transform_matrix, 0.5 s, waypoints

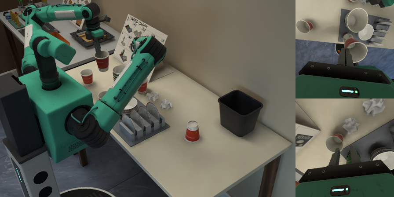R 605 113 144, 6 11 -99, -50 -86 -12, 31. L 414 216 326, -1 -12 -99, -10 -99 12, 2. Camera -393 -1207 1191, 50 64 -59, 77 -64 -5
right matrix: 0.863 -0.502 0.056 0.605 -0.505 -0.856 0.105 0.113 -0.005 -0.119 -0.993 0.144; gripper: 0.031
left matrix: 0.995 -0.099 -0.012 0.414 -0.099 -0.988 -0.116 0.216 0.000 0.117 -0.993 0.326; gripper: 0.002

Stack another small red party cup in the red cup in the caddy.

right matrix: 0.865 -0.499 0.060 0.608 -0.502 -0.858 0.109 0.118 -0.003 -0.125 -0.992 0.127
left matrix: 0.968 -0.249 -0.037 0.396 -0.251 -0.960 -0.123 0.197 -0.005 0.129 -0.992 0.177; gripper: 0.000
